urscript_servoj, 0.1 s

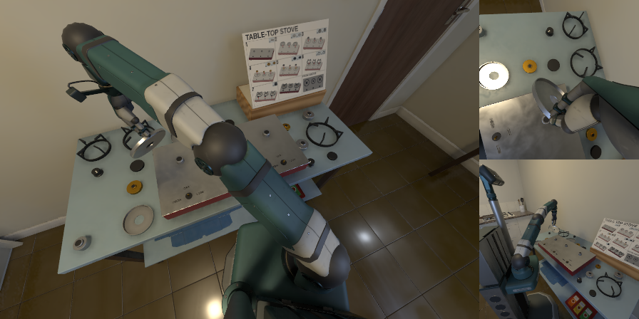R joints -62 47 35 99 0, 320 521 255, -29 -55 -78, 37 69 -63, 0, tips 15 42 123, 21 51 126, 5 54 126. Torso joints 479. Base. Camera 9 183 658, 54 8 -84, 14 -99 0
servoj([-1.0820, 0.8290, 0.6074, 1.7354, -0.0011])
rq_move(255)
set_thumb([0.015, 0.042, 0.123])
set_index([0.021, 0.051, 0.126])
set_middle([0.005, 0.054, 0.126])
set_torso([0.479])
set_base([0.000, 0.000, 0.0000])

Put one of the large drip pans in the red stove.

servoj([-1.0211, 0.8172, 0.6639, 1.7403, -0.0012])
set_thumb([0.019, 0.068, 0.111])
set_index([0.019, 0.031, 0.116])
set_middle([0.004, 0.044, 0.120])
set_base([0.000, 0.000, 0.0004])
